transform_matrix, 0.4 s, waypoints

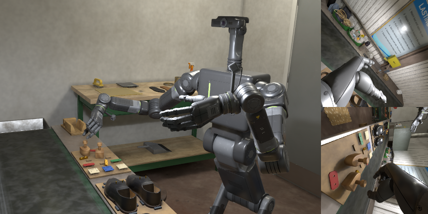R 415 -560 113, 71 -14 -68, 23 97 4, 25, tips 15 19 124, 16 75 126, 6 43 74, -10 40 66, -22 39 59. L 588 210 446, 24 -96 -12, -92 -26 29, 96, tips 15 12 123, 21 -106 124, 4 -106 125, -13 -107 122, -28 -104 102. Base. Camera 1312 908 688, -67 -70 -24, -73 68 4
right matrix: -0.662 0.226 0.715 0.415 0.180 0.974 -0.141 -0.560 -0.728 0.035 -0.685 0.113; gripper: 0.025; thumb: 0.015 0.019 0.124; index: 0.016 0.075 0.126; middle: 0.006 0.043 0.074; ring: -0.010 0.040 0.066; little: -0.022 0.039 0.059
left matrix: 0.312 -0.919 0.240 0.588 -0.039 -0.265 -0.963 0.210 0.949 0.291 -0.119 0.446; gripper: 0.096; thumb: 0.015 0.012 0.123; index: 0.021 -0.106 0.124; middle: 0.004 -0.106 0.125; ring: -0.013 -0.107 0.122; little: -0.028 -0.104 0.102
base: 0.000 0.000 0.000

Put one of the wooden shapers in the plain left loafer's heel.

right matrix: -0.664 0.219 0.715 0.415 0.168 0.975 -0.143 -0.562 -0.729 0.025 -0.685 0.082
left matrix: 0.312 -0.919 0.240 0.588 -0.038 -0.265 -0.964 0.210 0.949 0.291 -0.118 0.446
